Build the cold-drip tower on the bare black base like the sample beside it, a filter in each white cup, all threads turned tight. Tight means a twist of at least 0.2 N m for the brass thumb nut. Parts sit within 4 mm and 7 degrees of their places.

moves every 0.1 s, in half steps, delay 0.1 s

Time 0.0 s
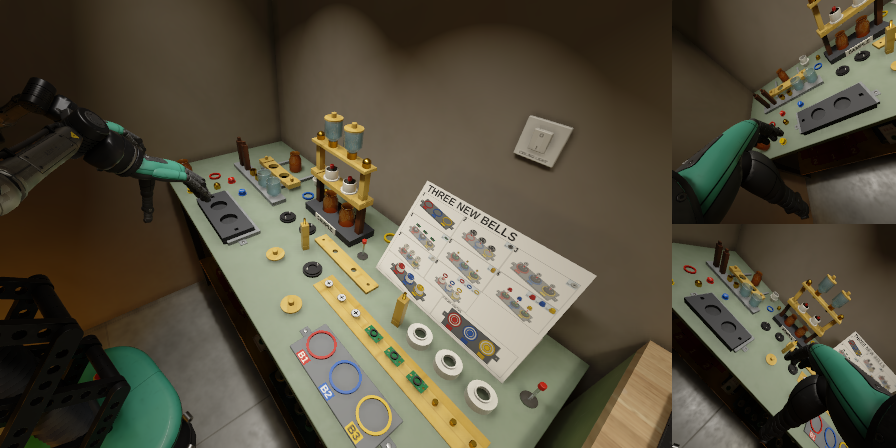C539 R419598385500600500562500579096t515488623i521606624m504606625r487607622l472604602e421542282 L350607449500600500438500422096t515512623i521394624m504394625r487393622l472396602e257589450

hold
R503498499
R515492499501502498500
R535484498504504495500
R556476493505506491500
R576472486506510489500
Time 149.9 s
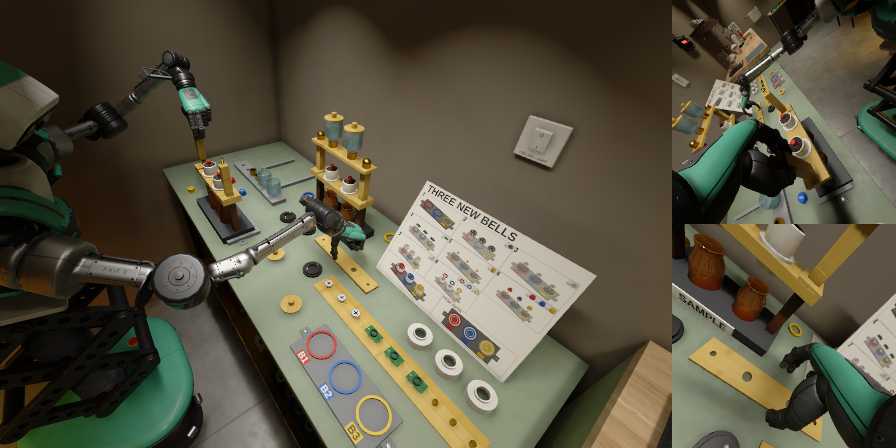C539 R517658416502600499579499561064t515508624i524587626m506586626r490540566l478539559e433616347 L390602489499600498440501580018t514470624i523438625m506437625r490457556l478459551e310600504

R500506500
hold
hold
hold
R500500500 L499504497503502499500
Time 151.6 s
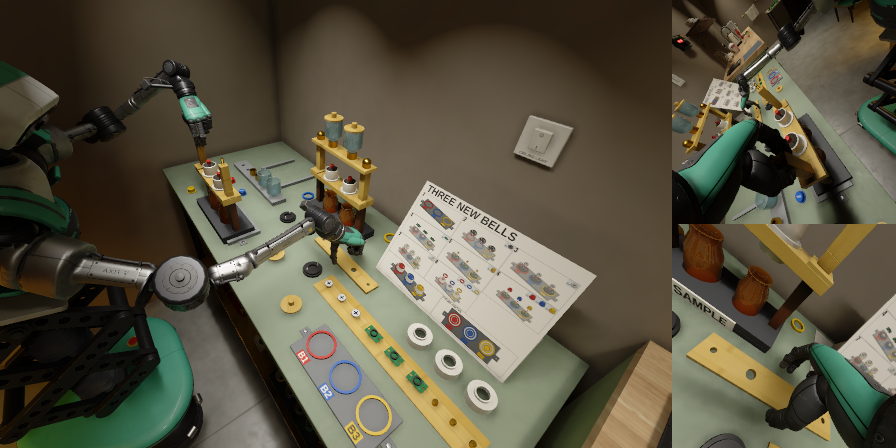C539 R517661416502600499580499559064t515508624i524587626m506586626r490540566l478539559e432617347 L390608489501600500440500580018t514470624i523438625m506437625r490457556l478459551e307603504

R498508499500502500500t500502500i500498500m500497500 Lt502492498i499504499m500504499
R498518499t500505500i500496500m500495500 Lt501497500i500501500m500501500
R497522501m500495500 Lt500501500i500499500m500499500
R499518502t500504500i500496500m500494500 Lt500501500i500499500
R500510500t500504500i500495500m500494500 Lt500502500i500498500m500498500
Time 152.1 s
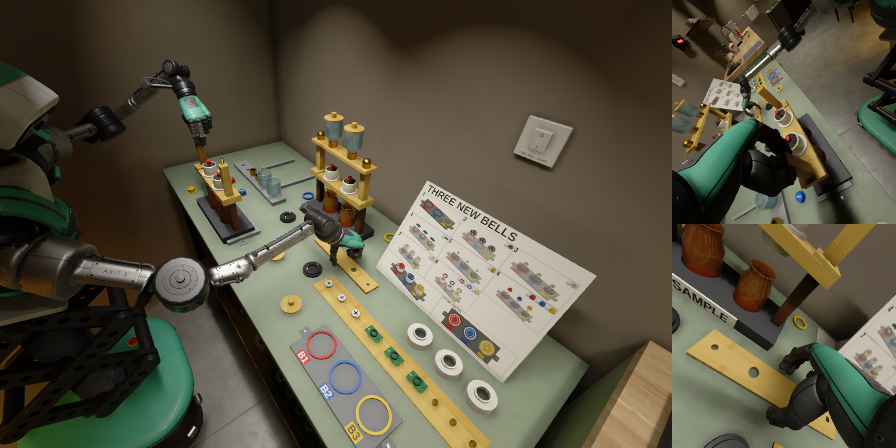C539 R517664416502600499581499559056t515511625i524583626m506582626r490540566l478539559e432619347 L390608488501600500440500580019t515471625i523437625m507437626r490457556l478459551e307603504

Rt500504500m500494500 Lt500502500i500498500m500497500
Rt500504500i500495500m500494500 Lt500505500i500494500m500494500r500501501l500501501
Rt500504500i500495500m500494500 Lt500505500m500494500r500500503l501502503
Rt500499500i500494500m500497500 Lr500501504l501502505
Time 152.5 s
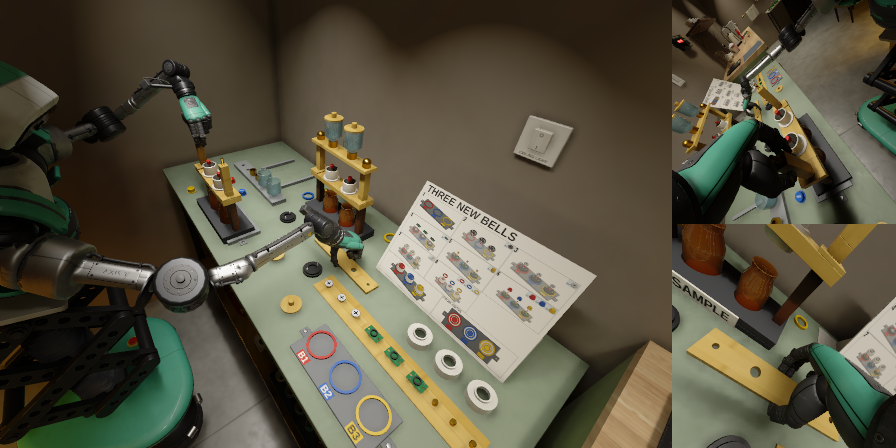C539 R517665416502600499581498559047t515515625i524578626m506577626r490540566l478539559e432619347 L390608488501600500440500580025t514474625i523434625m507433625r490457556l478459551e307603504

Ri500494500m500499500 Li501498500r501503504
Rt500503499i500498499m500498499 Lr500502506
Rt501510499i500498499m500496499r500501498l501500499 Ll500499503
Rt501514498i499496499m500494498r500500497l501500497 Ll500500504
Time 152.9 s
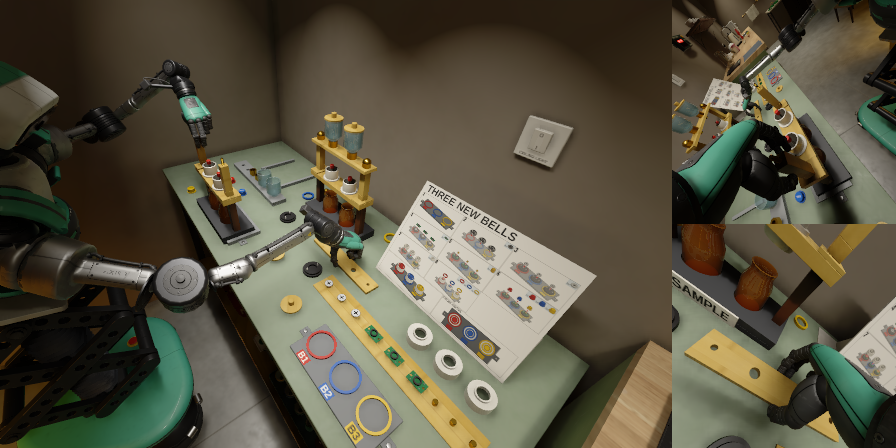C539 R517665416503600499581498559046t515514624i524574626m506575626r490540566l478539559e432619347 L390608488501600500440500580033t514477625i524429625m507429626r490460562l479461556e307603504

Lr500500502l500500503
Ri499494499r500500497l501500497
R500502500t501512499m500494499r500500497l501501497e503488497 Lr500500501
R499502502e507476494
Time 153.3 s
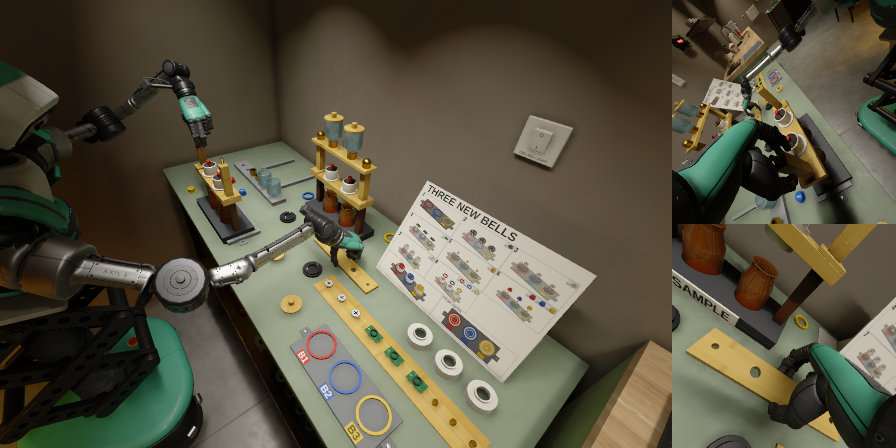C539 R517665416502600499581498559044t515516624i524575625m507575625r490540563l479539557e432619347 L390608488501600500440500580033t514477625i524429625m507429626r490460565l478461559e307603504

Rr500500497l500500498e508474495
Rl500500498e507476494
R497502501e507476494
Rr500501498l500501498e506476496
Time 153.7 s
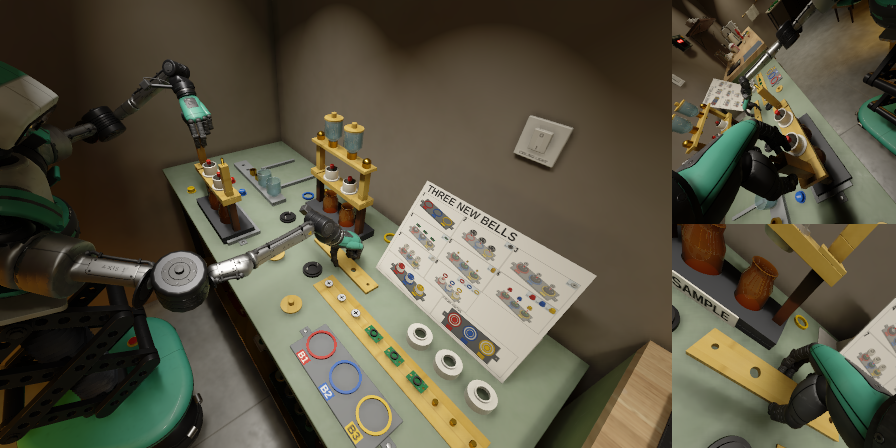C539 R517665416502600499581499559043t515516624i523575625m507575625r490540560l479540554e433614346 L390608488501600500440500580033t514477625i524429625m507429626r490460566l478461559e307603504

hold
hold
Rr500501498l500501499
hold
hold
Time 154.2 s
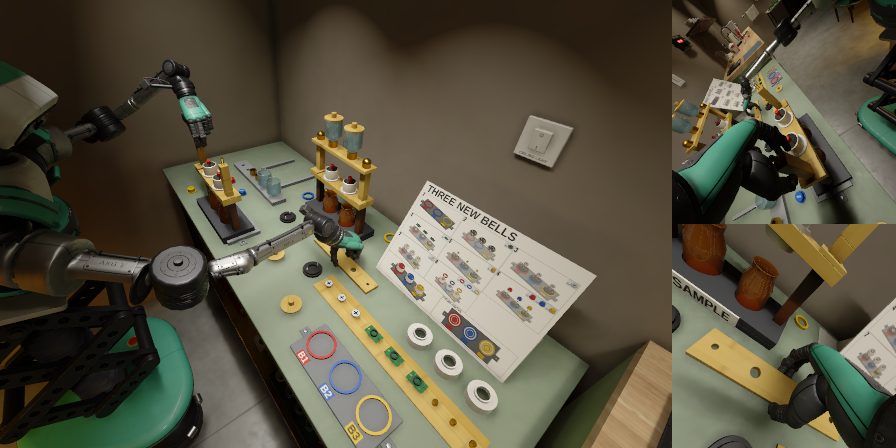C539 R517665416502600499581499558043t515516624i523575625m507575625r490541557l479541551e434611345 L390608488501600500440500580033t514477625i524429625m507429626r490460566l478461559e307603504

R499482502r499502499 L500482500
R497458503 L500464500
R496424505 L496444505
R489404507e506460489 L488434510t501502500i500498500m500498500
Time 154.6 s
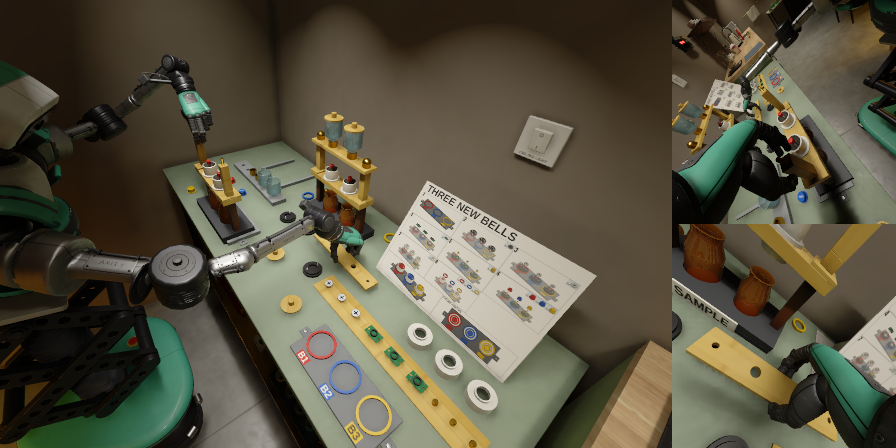C539 R516660416502600499581499559043t515516624i523575625m507575625r490543556l478541551e434610345 L390603489501600500440500580033t514477625i524429625m507429626r490460566l478461559e308601504

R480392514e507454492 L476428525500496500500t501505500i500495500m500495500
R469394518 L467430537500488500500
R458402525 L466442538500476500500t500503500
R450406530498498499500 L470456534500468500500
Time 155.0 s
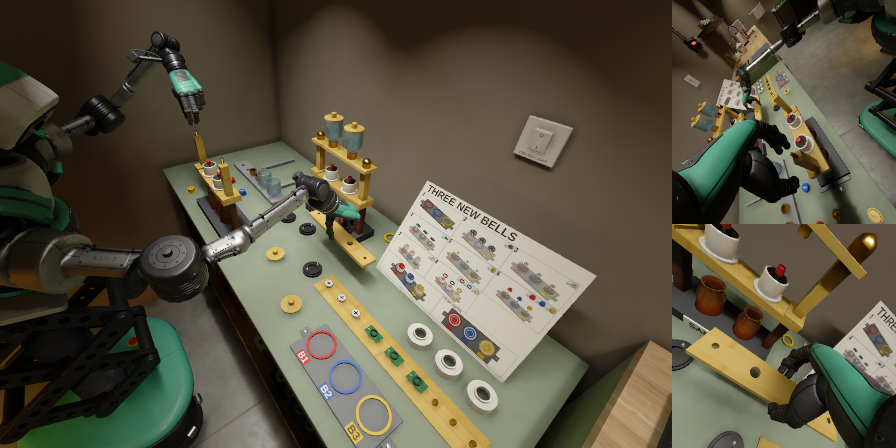C539 R511638419502600500581498558043t515516625i523575625m507575625r490543556l478541551e435601342 L385588495501600500435500576042t515482625i524425625m507424626r490460566l478461559e310594504

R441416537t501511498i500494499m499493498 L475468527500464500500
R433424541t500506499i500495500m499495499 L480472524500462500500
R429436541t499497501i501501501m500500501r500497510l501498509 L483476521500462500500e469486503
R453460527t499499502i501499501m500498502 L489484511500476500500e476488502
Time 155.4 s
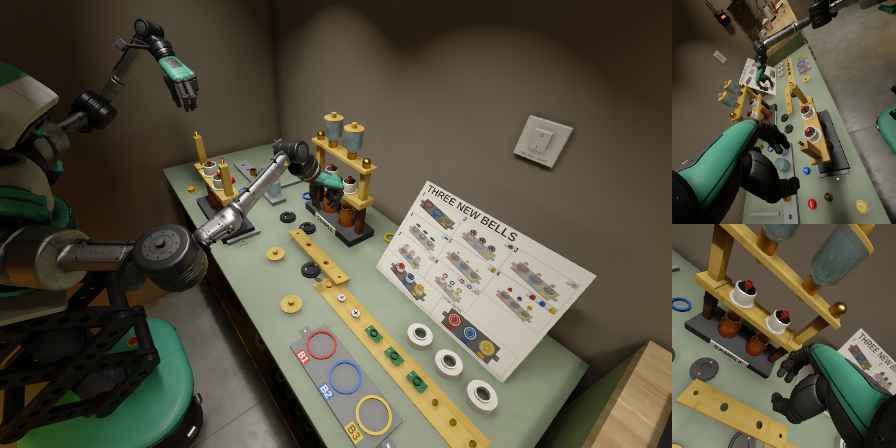C539 R498621428503600499581498559021t516530623i523566624m506566623r490543556l478541551e435595343 L380582500501600500417501556043t515482625i524424625m507424626r490460566l478461559e304591505

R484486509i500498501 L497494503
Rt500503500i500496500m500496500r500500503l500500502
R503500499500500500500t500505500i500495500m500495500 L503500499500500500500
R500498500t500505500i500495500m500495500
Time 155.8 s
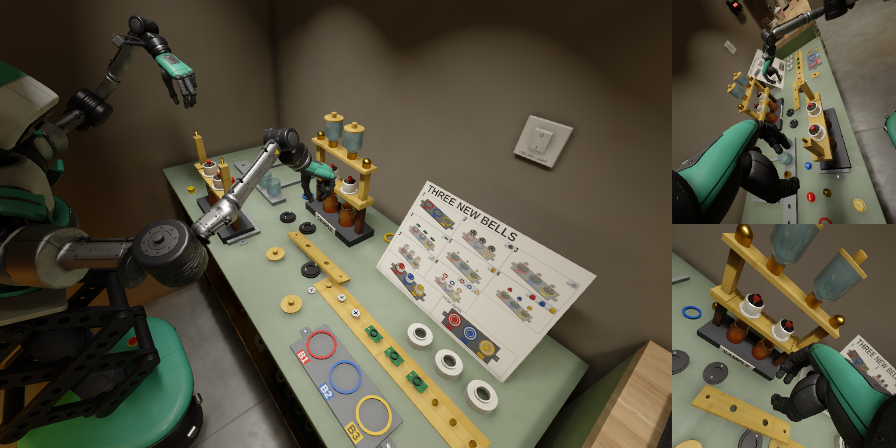C539 R494618430502600499581499559021t515529624i524565625m506564625r490540566l479539560e435594344 L379580501501600500414500550043t515482625i524424625m507424626r490460566l478461559e301590505

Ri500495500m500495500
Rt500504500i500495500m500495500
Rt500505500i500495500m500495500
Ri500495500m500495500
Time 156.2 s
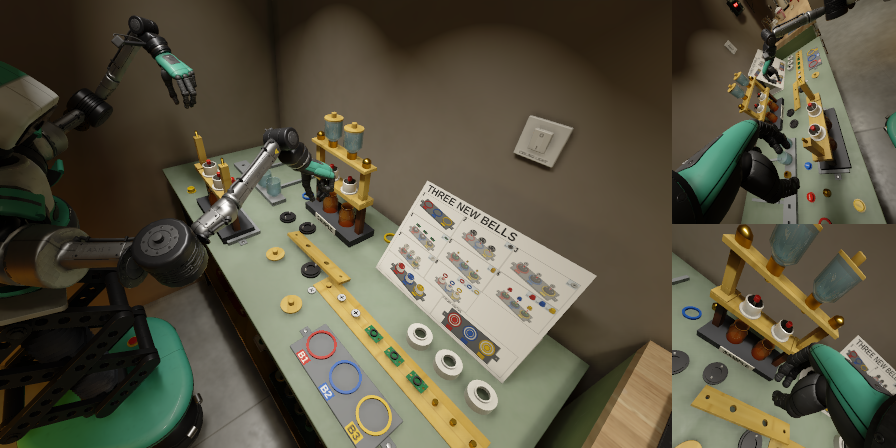C539 R494618430503600499581499559009t515534624i524559625m506558625r490540566l479539560e435594344 L379580501501600500413501550043t515482625i524424625m507424626r490460566l478461559e301590505

Rt500505500i500495500m500495500
R498502499t499498500i500502500m500504500
R499516491499500502500t499491500i500510500m500511500
R503536480499500504500t500485500i500516500m500516500
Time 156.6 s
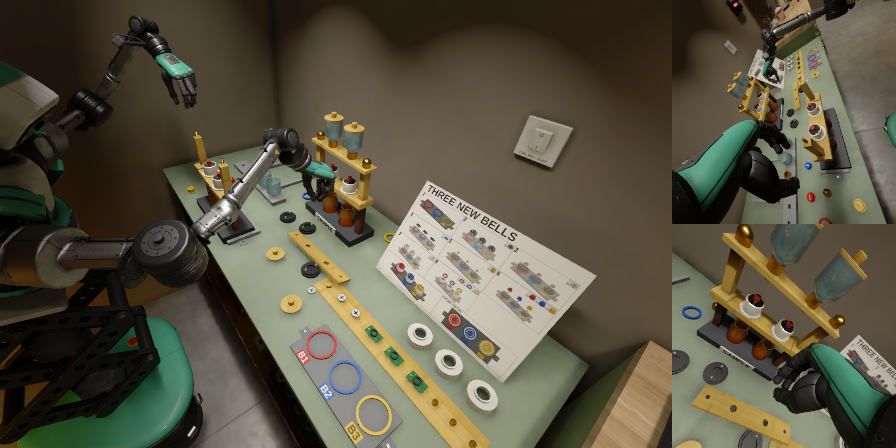C539 R494618430502600499581499559004t515537625i524556625m506556625r490540566l479539560e435594344 L379580501501600500413501550043t515482625i524424625m507424626r490460566l478461559e301590505

R506560468495498507500t500483500i500518500m500518500
R507578460491496512500t500482500i500518500m500518500
R507592464487494517500t500485500i500514500m500514500
R507600475486494520500
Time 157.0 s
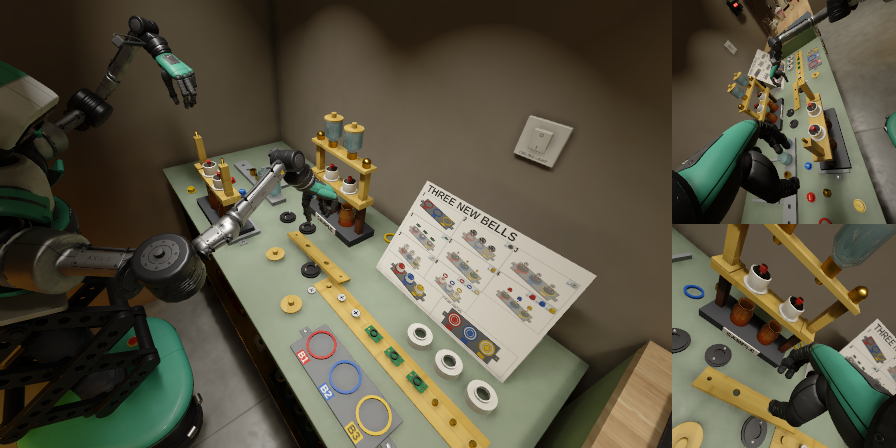C539 R495632423496600494579507560046t515517625i524577626m506578626r490540566l479539560e435598340 L379580501501600500413501550043t515482625i524424625m507424626r490460566l478461559e301590505

R504600489487494518500e500524523
R504594495489496513500e499522525
R501572498493498508500
R501550498
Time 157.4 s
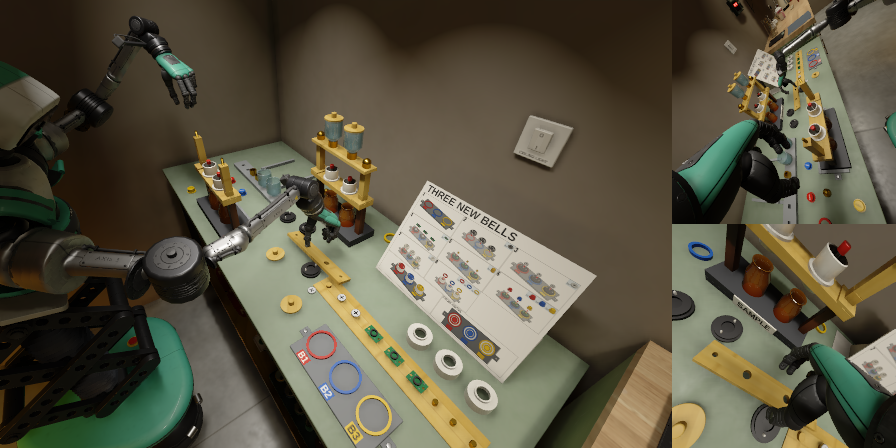C539 R496653420484598485575522562058t515510625i524583626m506583625r490540566l479539560e435604344 L379580502501600500413501550043t515482625i524424625m507424626r490460566l478461559e301590505

R501526498499500502500
hold
hold
hold
R498510499
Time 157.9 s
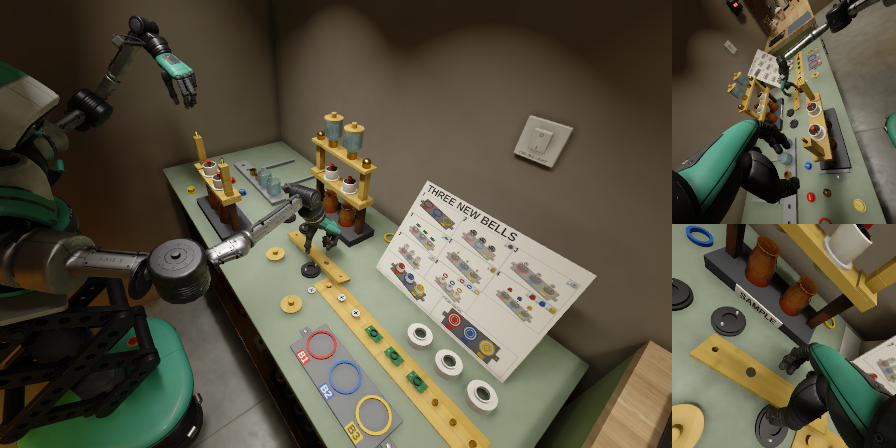C539 R496658420483597484575524562058t515510625i524583626m506583625r490540566l479539560e435606345 L379580501501600500413501550043t515482625i524424625m507424626r490460566l478461559e301590505

R497522501t500503500i500497500m500497500
R497530501t500506500i500495500m500495500
R497528501501500498500m500495500
R498516499t500505500i500495500m500495500
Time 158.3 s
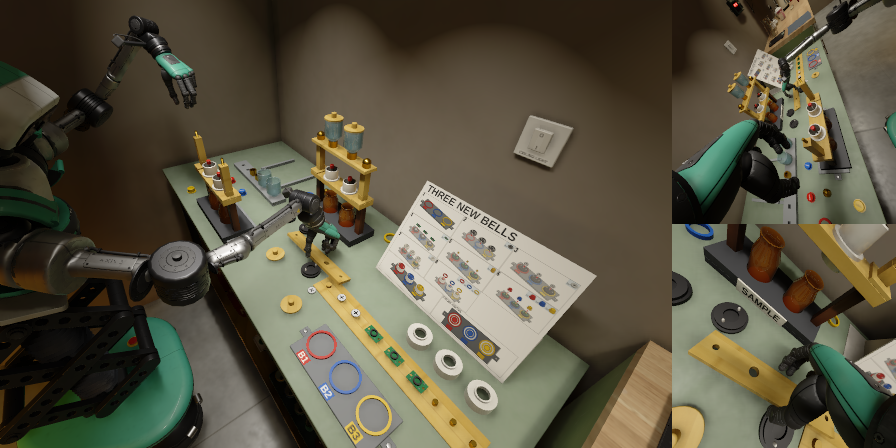C539 R496663420483597484575523562051t515513625i524580626m506580626r490540566l479539560e434608345 L379580501501600500413501550043t515482625i524424625m507424626r490460566l478461559e301590505

Rt500504500i500495500m500495500 L498498499
R499502497t500504500i500495500m500495500
Rt500502500i500499500m500499500
R500502500t501509498i499497499m500497498r500500498l500500499
Rt501516497i499494499m500494498r500500497l501500497
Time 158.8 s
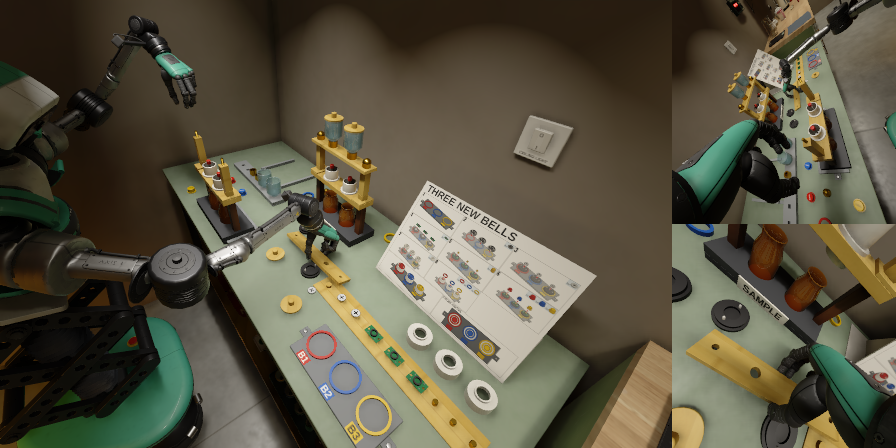C539 R496664420484597484575522562045t515515625i524576626m506576626r490540566l479539560e434609345 L379580501501600500413501550043t515482625i524424625m507424626r490460566l478461559e301590505

Rt501518497i499492499m500492498
Rt501518497i499491499m500491498r500500497
Rr500500497l501500497
hold
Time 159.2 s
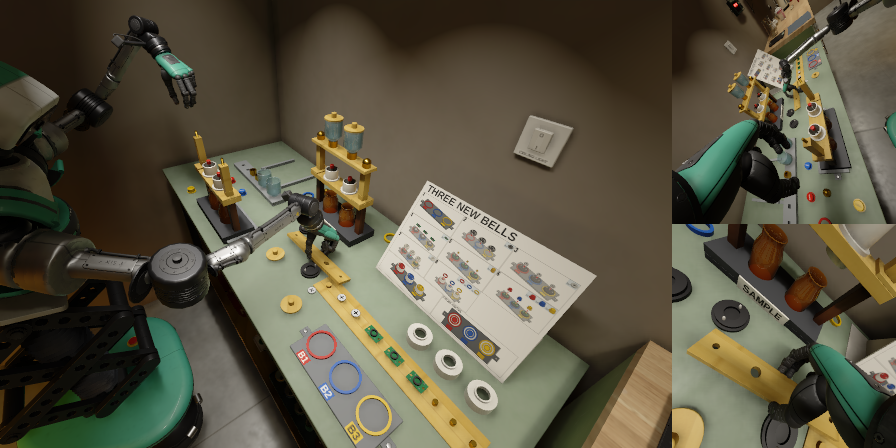C539 R496664420484597484575522562043t515517624i524575625m506575625r490540562l479539557e434609345 L379580501501600500413501550043t515482625i524424625m507424626r490460566l478461559e301590505

Rr500500497
Rr500501497l500500498
hold
R502490501
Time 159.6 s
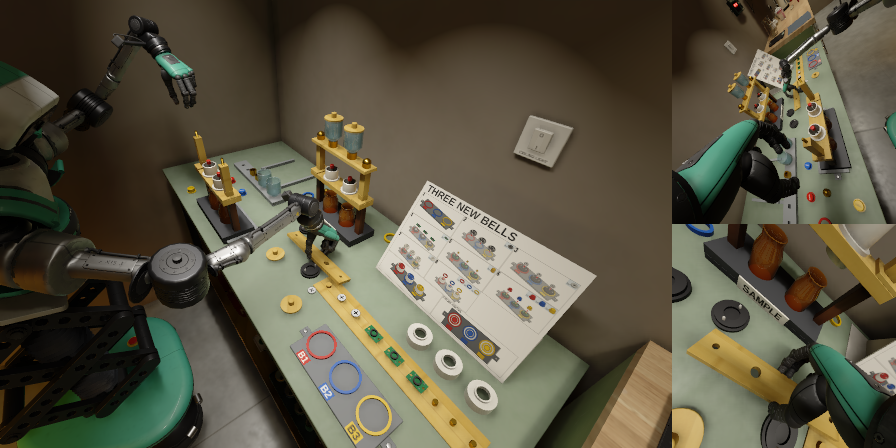C539 R496664420484597484575522562043t515517624i524575625m506575625r490540559l479539554e434609345 L379580501501600500413501550043t515482625i524424625m507424626r490460566l478461559e301590505

R504480501500500500500r500501498l500501498
R501468503507500494500
R498466499511500487500
R497466497512500485500r499501499l500501499
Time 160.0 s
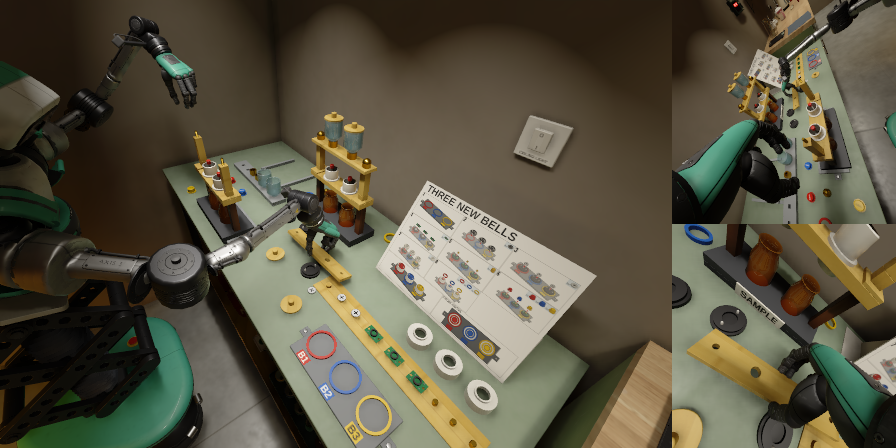C539 R496660420487598487576519562043t515517624i524575626m506575625r490541557l479540552e434608344 L379580502501600500413501550043t515482625i524424625m507424626r490460566l478461559e301590505

R497474497511498487500
R498486499507498492500
hold
hold
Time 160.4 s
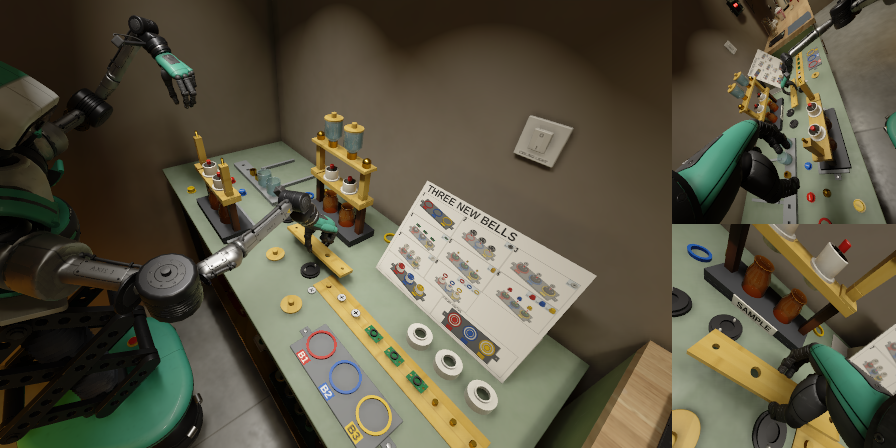C539 R496656420495600493576509564043t515517624i524575626m506575625r490542556l478541551e434608337 L379580501501600500413501550043t515482625i524424625m507424626r490460566l478461559e301590505

R498498499
hold
R500494500
R500478500
R499454502e503478499
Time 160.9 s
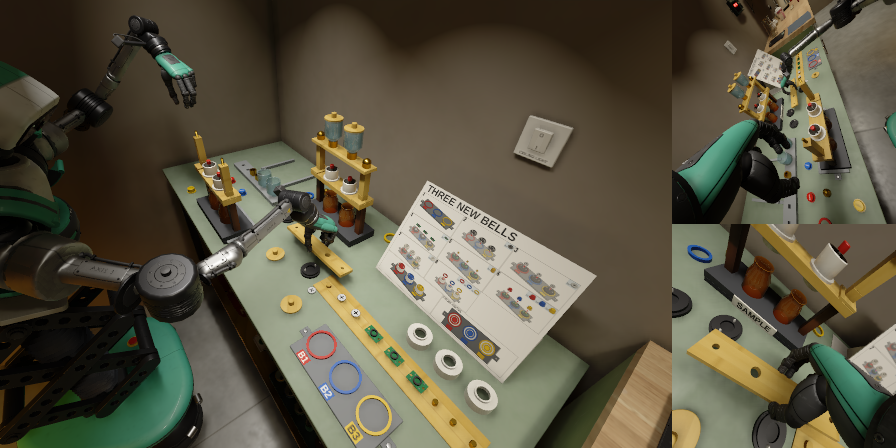C539 R496655420494600493576509564043t515517624i524575626m506575625r490542556l478541551e434608336 L379580501501600500413501550043t515482625i524424625m507424626r490460566l478461559e301590505

R497426501e504468501
R495404502e504462506
R492394505501502498500
R486396510
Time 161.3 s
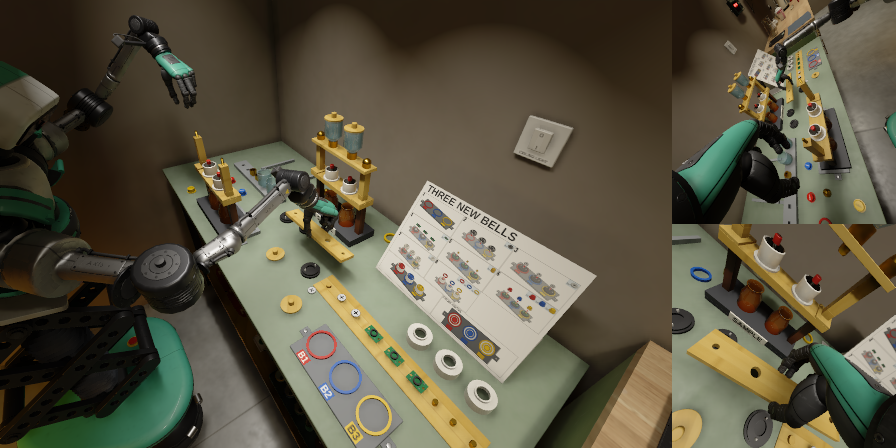C539 R495639421495600494576508564043t515517624i524575626m506575625r490542556l478541551e435602337 L379580501501600500413501550043t515482625i524424625m507424626r490460566l478461559e301590505

R480396514503500499500
R475398516503500497500
R464404523503502497500
R453410529503502497500
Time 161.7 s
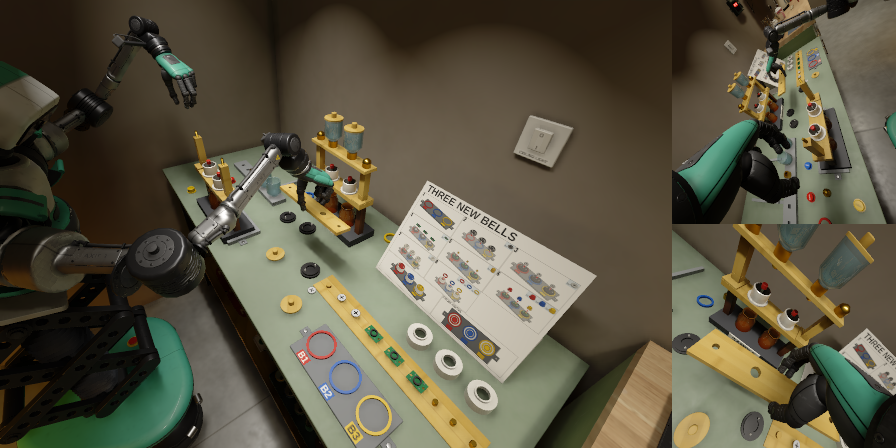C539 R491617424497600496577505563043t515517624i524575626m506575625r490542556l478541551e435595339 L379580501501600500413501550043t515482625i524424625m507424626r490460566l478461559e301590505

R441422537503502497500e499466521
R431432542502502494500e498466523
R423442546502502494500e497472525
R420448547504502495500e496476526
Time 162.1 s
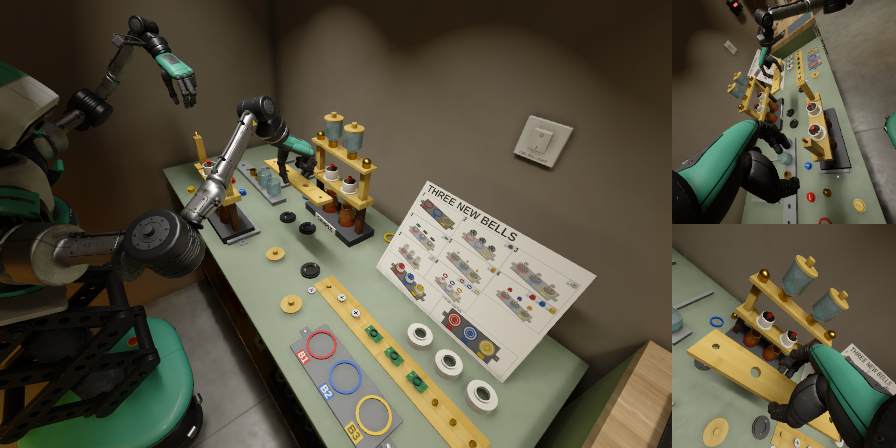C539 R477601432500600498578501562043t515517624i524575626m506575625r490542556l478541551e435588343 L379580501501600500413501550043t515482625i524424625m507424626r490460566l478461559e301590505

R419456550503502497500
R416460552503502497500
R412464550503502497500
R412468550503502497500
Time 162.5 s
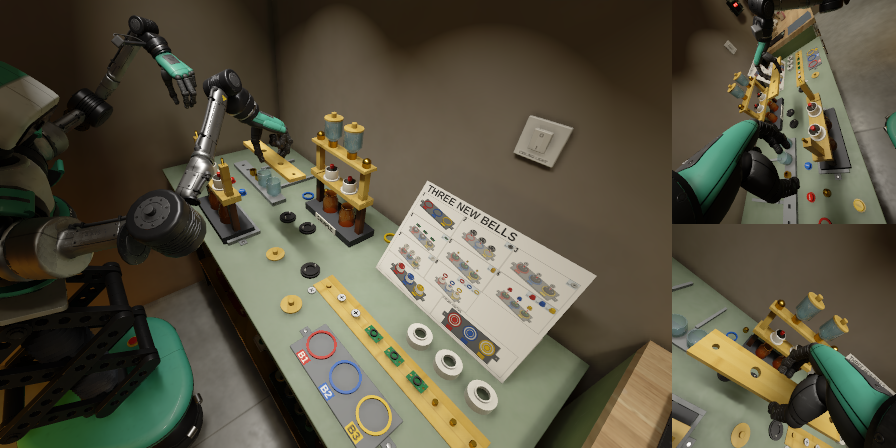C539 R460592443503600501579498561043t515517624i524575626m506575625r490542556l478541551e434583350 L379580501501600500413501550043t515482625i524424625m507424626r490460566l478461559e301590505

R410472551503500497500e487474546
R408478551503500499500
R407482548503500499500
R408488546
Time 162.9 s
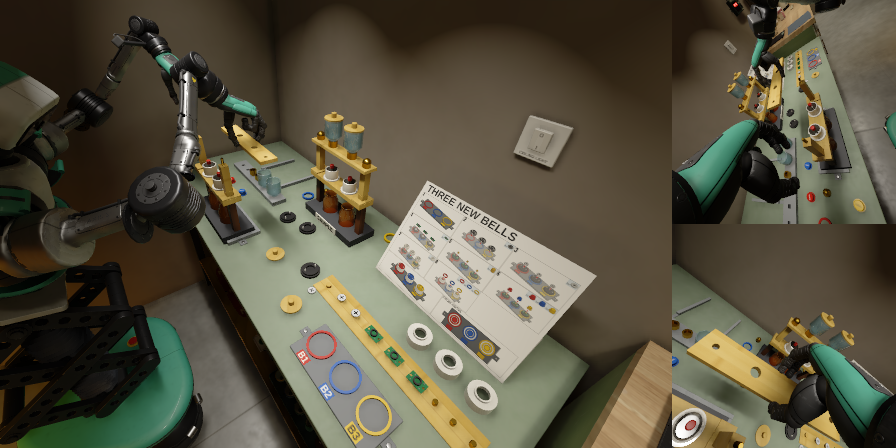C539 R441587454505600503580495560043t515517624i524575626m506575625r490542556l478541551e431578361 L379580501501600500413501550043t515482625i524424625m507424626r490460566l478461559e301590505

R405494543
R404502538e475480550
R408512534
R417520526
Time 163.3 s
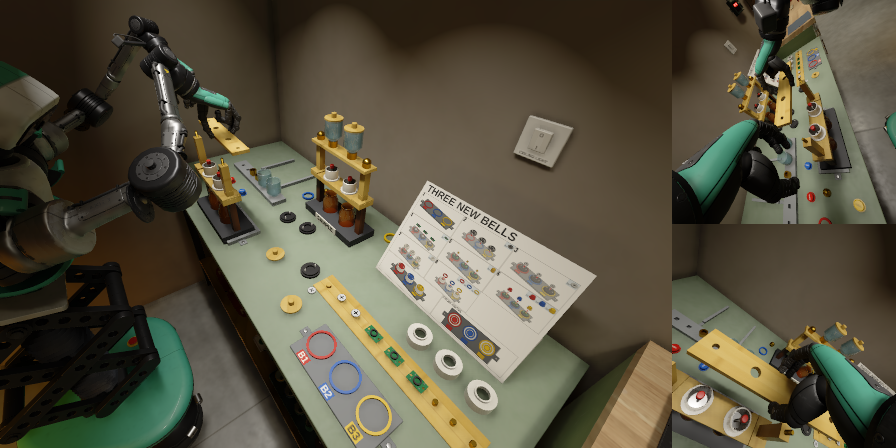C539 R421587464505600503580494560043t515517624i524575626m506575625r490542556l478541551e426574372 L379580501501600500413501550043t515482625i524424625m507424626r490460566l478461559e301590505

R444526517
R469528509
R488518504
hold
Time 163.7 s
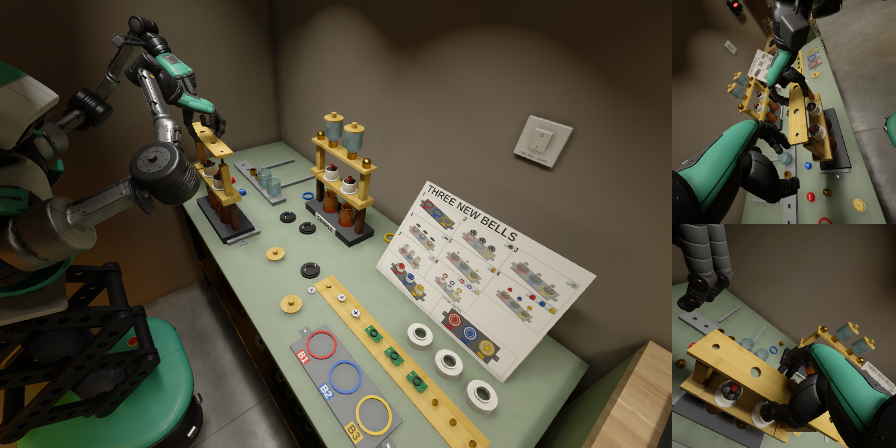C539 R410593467505600503580494560043t515517624i524575626m506575625r490542556l478541551e424575378 L379580501501600500413501550043t515482625i524424625m507424626r490460566l478461559e301590505

hold
hold
R498500499
R496502499
R494502498501502498500
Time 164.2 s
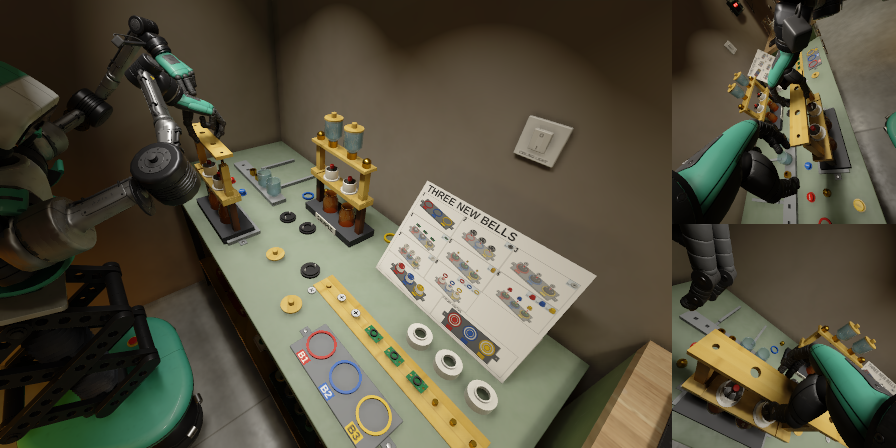C539 R410593467505600503580494560043t515517624i524575626m506575625r490542556l478541551e424575378 L379580501501600500413501550043t515482625i524424625m507424626r490460566l478461559e301590505

hold
R498500499500500500500
R500504500
R500508500
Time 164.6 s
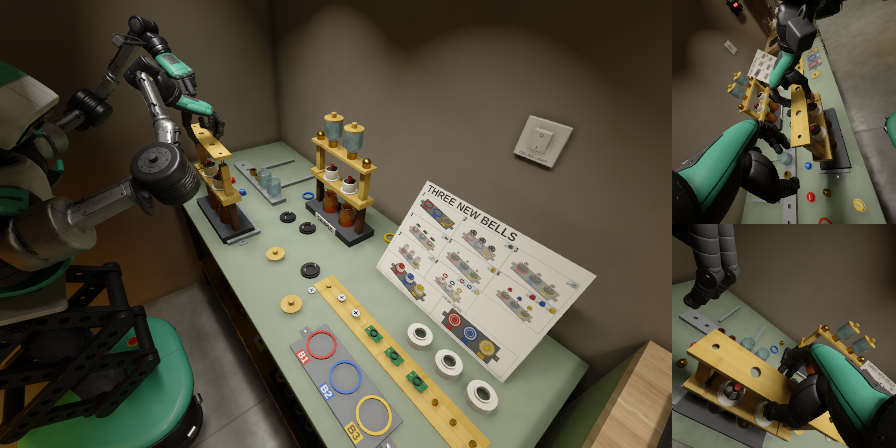C539 R409594467505600503580494560043t515517624i524575626m506575625r490542556l478541551e423575379 L379580501501600500413501550043t515482625i524424625m507424626r490460566l478461559e301590505

R500510500
R500508500
R501508498
R501508498
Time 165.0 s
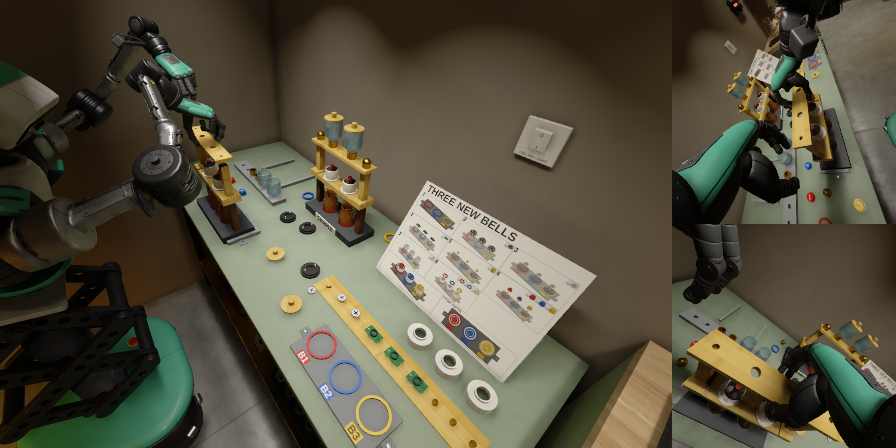C539 R409596467505600503580494560043t515517624i524575626m506575625r490542556l478541551e424577379 L379580501501600500413501550043t515482625i524424625m507424626r490460566l478461559e301590505

R498510499
R498510499
R498508499
R500508500
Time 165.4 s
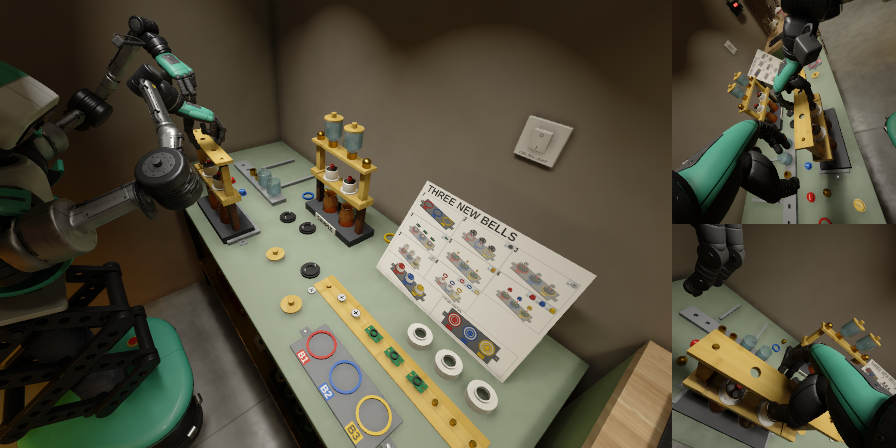C539 R409598467505600503580494560043t515517624i524575626m506575625r490542556l478541551e424578378 L379580501501600500413501550043t515482625i524424625m507424626r490460566l478461559e301590505

R500510500
hold
R500502500
hold
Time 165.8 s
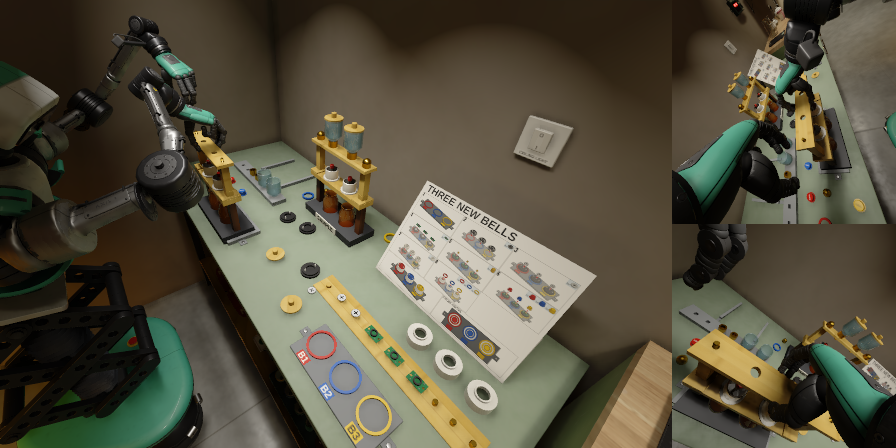C539 R409600467505600503580494560043t515517624i524575626m506575625r490542556l478541551e425579378 L379580501501600500413501550043t515482625i524424625m507424626r490460566l478461559e301590505

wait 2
Rt501509499i500496499m499496499
Rt499500500i500499500m500499500
Rt500499500i500501500m500501500
R498496499t500499500i500502500m500502500
R498482499t500499500i500503500m500503500
R498466499t500498500i500503500m500503500
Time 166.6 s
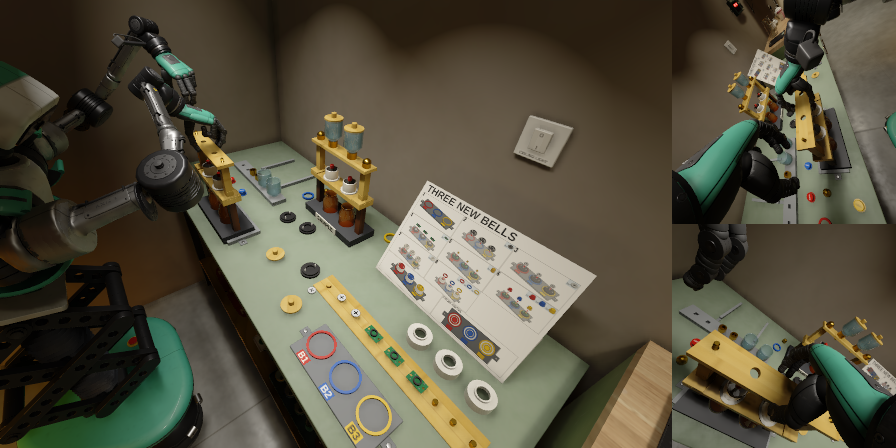C539 R409599467505600503580494560047t515515624i524577626m506577625r490542556l478541551e425579378 L379580501501600500413501550043t515482625i524424625m507424626r490460566l478461559e301590505

R500458500t500494500i500507500m500507500r500500503l500500502
R500462500r500499504l500499503
R501476498r501497505l501498506
Rt500499500r500499506
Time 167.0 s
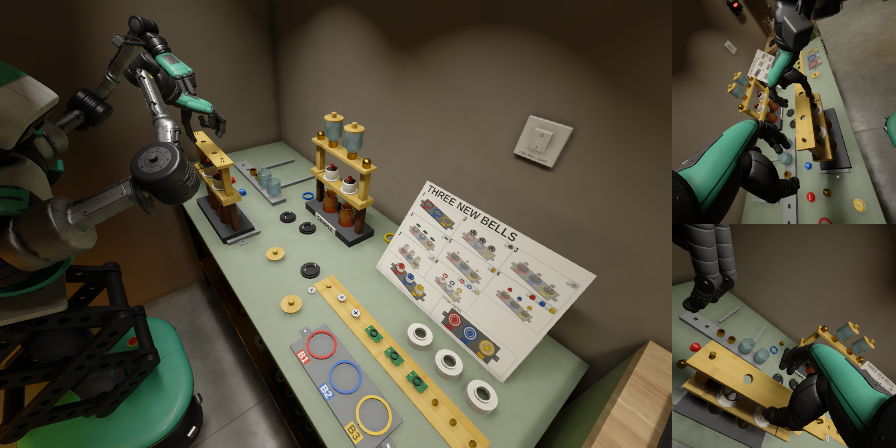C539 R409592467505600503580494560059t515510624i524583626m506584625r490541559l478541553e423575379 L379580501501600500413501550043t515482625i524424625m507424626r490460566l478461559e301590505

Rl500500503
Rr500501503l500500502
Rr500500501
Rt500498500i499504500m500495499
Rt500491501i496511501m499479489r500499501
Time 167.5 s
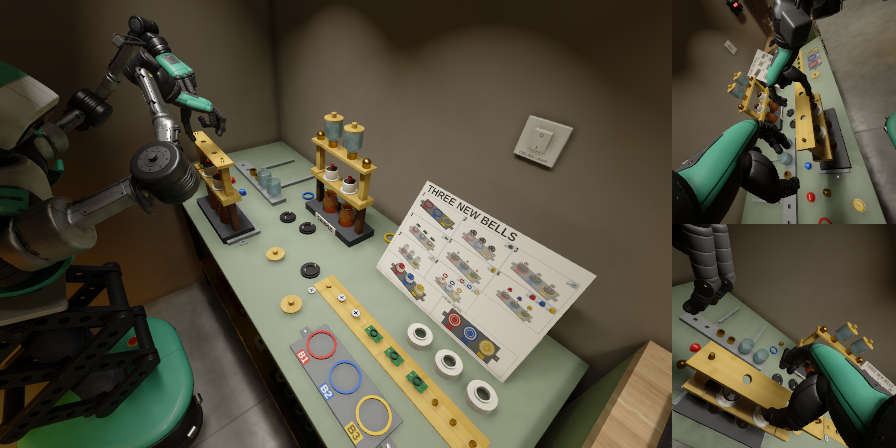C539 R409591467505600503580494560060t515509624i524584626m506584625r490540565l478539558e423575379 L379580501501600500413501550043t515482625i524424625m507424626r490460566l478461559e301590505

Rt500484500i494517500m499466472r500500501l501500501
Rt501482498i494517498m500467457r500500501
Rt500487498i495510497m501480465
Rm501493481
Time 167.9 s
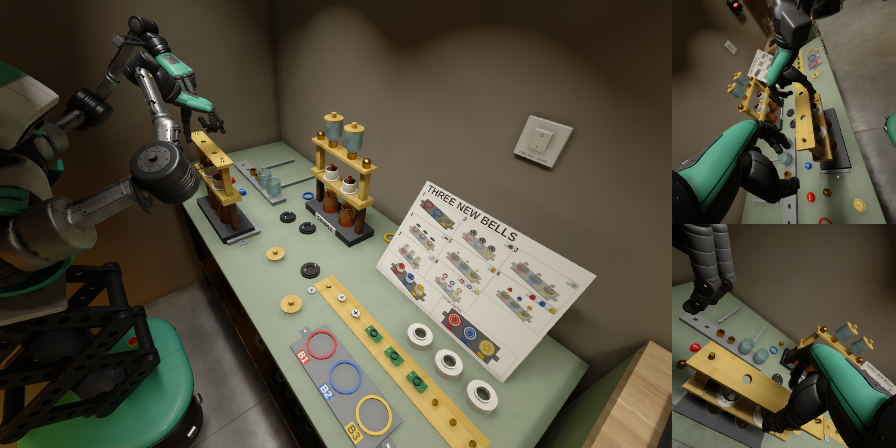C539 R409591467505600503580494560066t515495625i518601625m505550598r490540566l479539559e423575379 L379580501501600500413501550043t515482625i524424625m507424626r490460566l478461559e301590505

Rm500498493
Rm500500495
hold
Rm500500497
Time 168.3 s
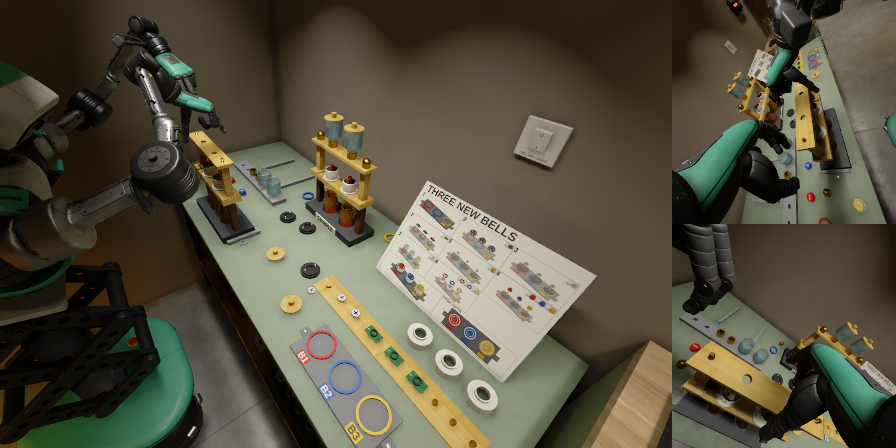C539 R409591467505600503580494560069t515488623i515602625m506543577r490540566l479539559e423575379 L379580501501600500413501550043t515482625i524424625m507424626r490460566l478461559e301590505

hold
hold
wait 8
R514490486t500506501i499498500e506492485
R534480468500502500500t500512501i499492500e515492465
